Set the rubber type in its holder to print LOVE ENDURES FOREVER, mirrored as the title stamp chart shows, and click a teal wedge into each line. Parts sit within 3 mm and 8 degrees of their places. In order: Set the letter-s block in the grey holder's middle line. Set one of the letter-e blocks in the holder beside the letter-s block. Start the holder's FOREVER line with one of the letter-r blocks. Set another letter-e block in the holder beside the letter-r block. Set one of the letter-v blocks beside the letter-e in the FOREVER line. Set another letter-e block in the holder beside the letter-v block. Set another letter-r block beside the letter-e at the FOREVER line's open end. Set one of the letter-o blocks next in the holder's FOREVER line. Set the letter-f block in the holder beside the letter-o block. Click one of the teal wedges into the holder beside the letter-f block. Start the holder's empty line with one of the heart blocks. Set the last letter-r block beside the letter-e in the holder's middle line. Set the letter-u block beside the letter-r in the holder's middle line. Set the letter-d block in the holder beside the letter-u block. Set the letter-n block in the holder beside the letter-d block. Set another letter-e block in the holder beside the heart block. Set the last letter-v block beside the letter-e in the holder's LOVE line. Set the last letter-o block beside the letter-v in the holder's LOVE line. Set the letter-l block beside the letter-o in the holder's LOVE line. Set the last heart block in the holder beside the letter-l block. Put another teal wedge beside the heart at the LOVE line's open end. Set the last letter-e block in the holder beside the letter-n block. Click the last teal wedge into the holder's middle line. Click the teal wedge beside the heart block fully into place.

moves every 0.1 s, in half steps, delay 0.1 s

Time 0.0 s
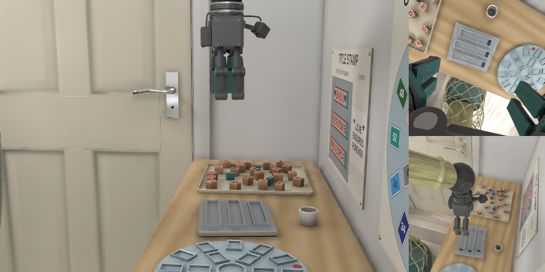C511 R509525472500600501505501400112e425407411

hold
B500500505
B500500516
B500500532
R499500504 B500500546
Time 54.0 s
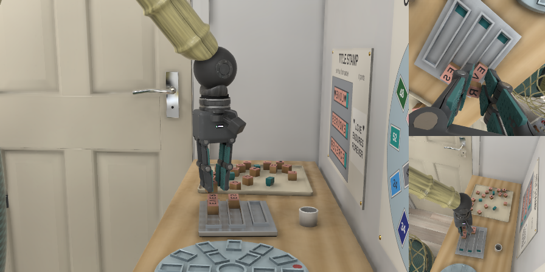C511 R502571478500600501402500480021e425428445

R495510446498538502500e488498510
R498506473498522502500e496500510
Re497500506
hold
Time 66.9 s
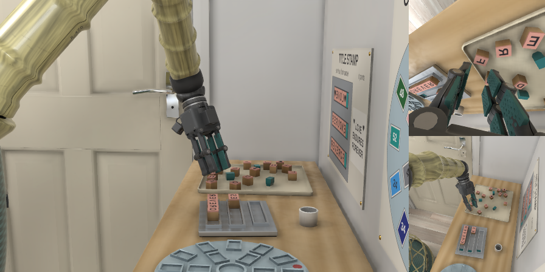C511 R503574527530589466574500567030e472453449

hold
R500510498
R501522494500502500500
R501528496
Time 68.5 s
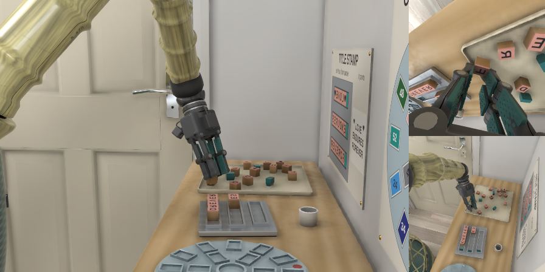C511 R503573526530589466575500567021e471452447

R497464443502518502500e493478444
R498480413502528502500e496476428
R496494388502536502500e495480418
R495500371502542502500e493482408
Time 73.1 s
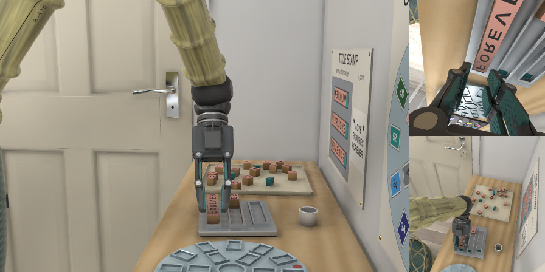C511 R502573464500589455600500501030e468444405

R519468554507476505500
R530480584509462506500e523516518
R537492608512450504500e537526533
R540500622513444504500e543530546
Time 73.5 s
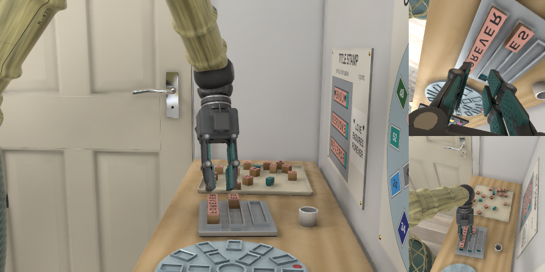C511 R508568481508592462596503527030e472447409

R544504627512442502500e542532552
R543504629510440500500
R541502629511440498500
R543500631509438495500
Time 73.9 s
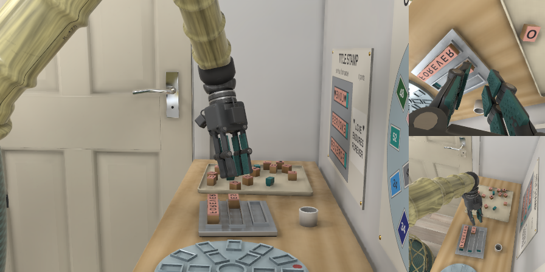C511 R517569509520595475575501566030e480454421

R543500629505438493500e530536564
R543500631503438492500e528538565
R545500631502440490500e523538571
R543500631500440486500e516536574
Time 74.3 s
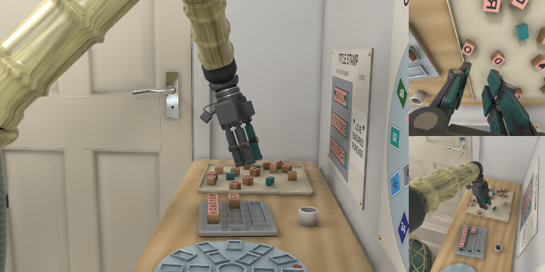C511 R526569536532594489539497592030e486462436

R543506631499440484500e514538575
R540514622497444483500e512542575
R537520608494450485500
R528520586496460485500
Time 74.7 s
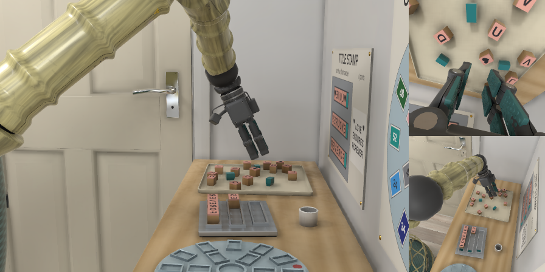C511 R534571562544590501500499600030e488471453

R519516556500474490500
R509508530501486494500
R504502511501494496500
hold
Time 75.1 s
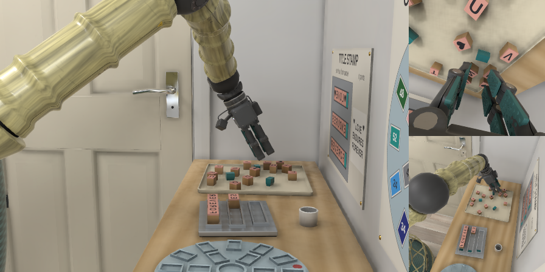C511 R537573570548588506487500599030e488474458

hold
hold
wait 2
R500502498
hold
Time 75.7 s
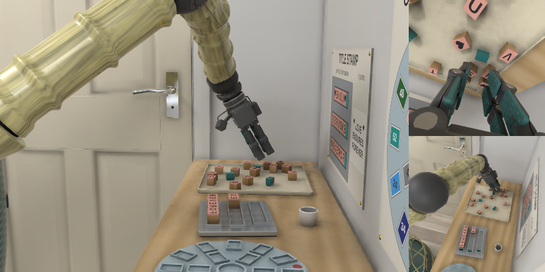C511 R537573570548587506487500599030e488474458

hold
hold
R498510500
R498520498500502500500
R500526500e507512505
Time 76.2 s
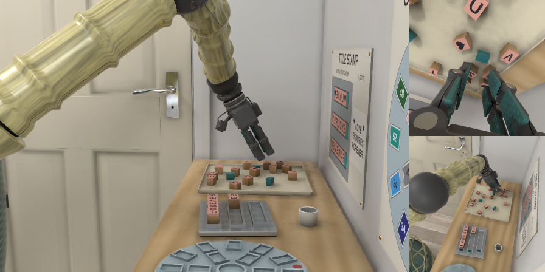C511 R537575570548587506487500599030e488474459

R500524500e510514504
R500518500
R500508500500500500489
R500502502
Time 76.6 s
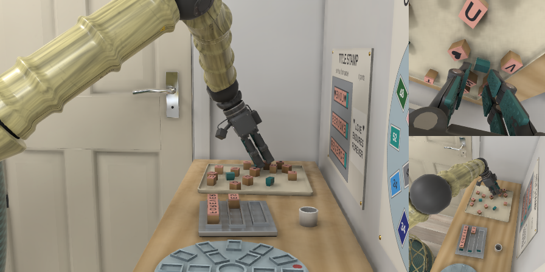C511 R537580570548588506488500599030e490477460

hold
R500500500500500500496
R500498500
R500488500
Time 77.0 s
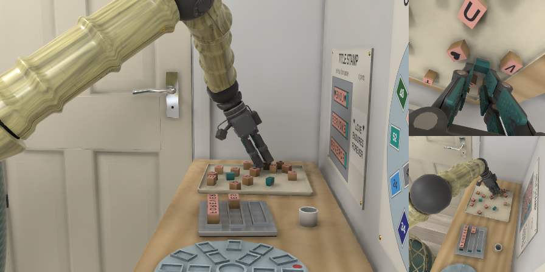C511 R537580570548588506488500599021e490477460

R500472500
R498456498
R497448493500502500500
R491454478501510504500e494478473
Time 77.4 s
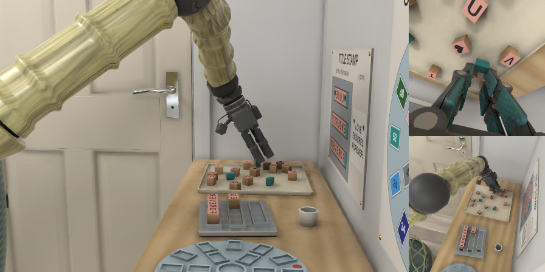C511 R537573569548588506488500599021e488473458

R487464457503518507500e498478461
R477480429504530511500e496472449
R469494406504540513500e494468440
R462500386504548515500e493466432
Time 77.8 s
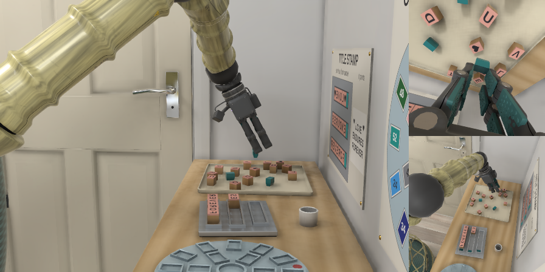C511 R533567558544590501505497600021e487467447

R458502373502554514500e490464425
R457500369502558514500e486464425
R457500369500560512500e484466428
R459500369496558510500e481468432
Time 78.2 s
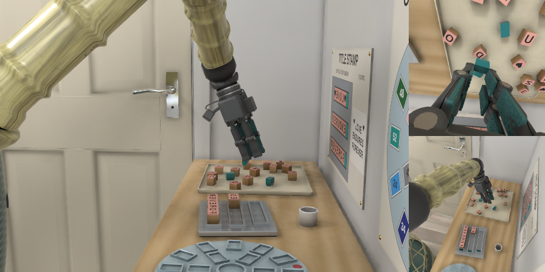C511 R525567531533594488543496590021e484459430

R459502369495558507500e477470433
R457500371493558505500e472470437
R457498369491560505500e470470438
R457498369489558502500e465470441
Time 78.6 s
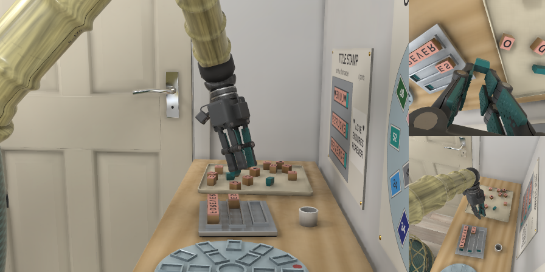C511 R516567504521594474577500564021e478452415

R457500369488558500500e463470445
R459502371486558498500e462472451
R460504378485554495500e463474457
R463508392485546495500e467480468
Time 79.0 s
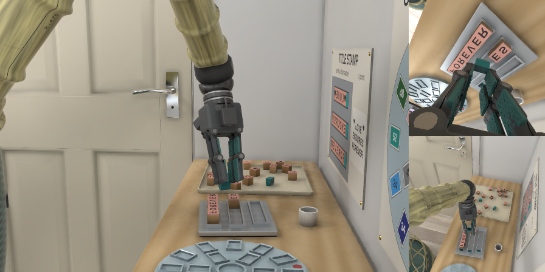C511 R507567476508592461596503527021e470446403

R470510410487538496500e473484479
R480510438488528496500e484490489
R488508463492516497500e492494497
R495506483496508499500e498498502
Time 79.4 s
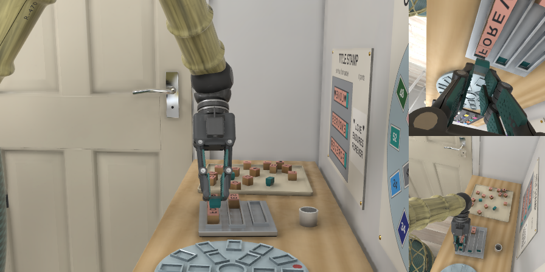C511 R502569459500588453600501502021e466443399

hold
hold
hold
R498510502498500500490
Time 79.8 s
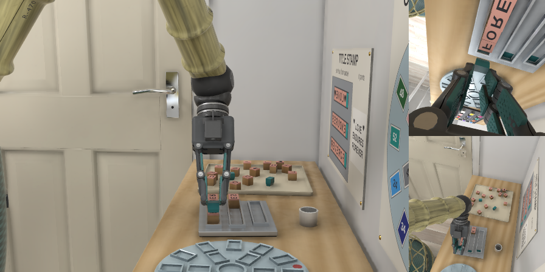C511 R502570458499588452600501500021e466443400

R499520504
R499524506
R499522506
R499520504
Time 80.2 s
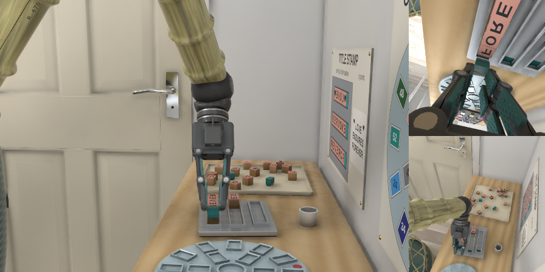C511 R502574458499587451600501500021e468444404

R499518504
R500520502
R500518500
R500512500
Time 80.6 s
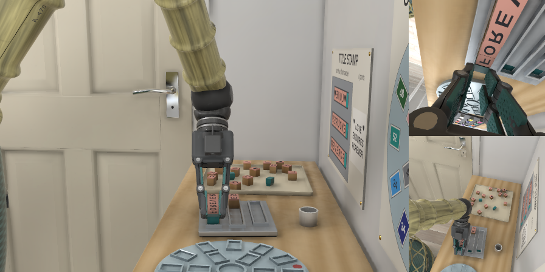C511 R502578459500587451600500500021e469445406

hold
hold
R498506500
R498502500
hold
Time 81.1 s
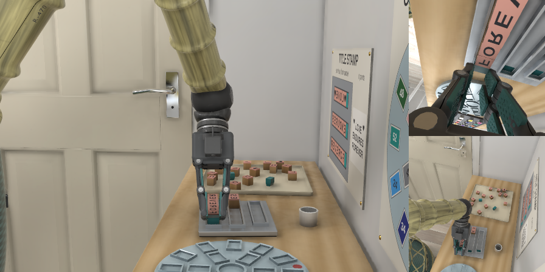C511 R502578459500587451600500500021e469445406

hold
hold
R498504500500500500514
R498504500500500500509e505504495
hold
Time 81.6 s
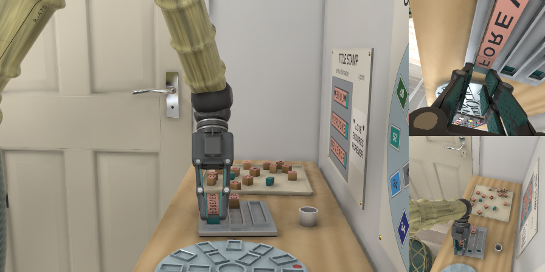C511 R502578459500587451600500500035e470446406

hold
R500496502
R500488502
R500478502
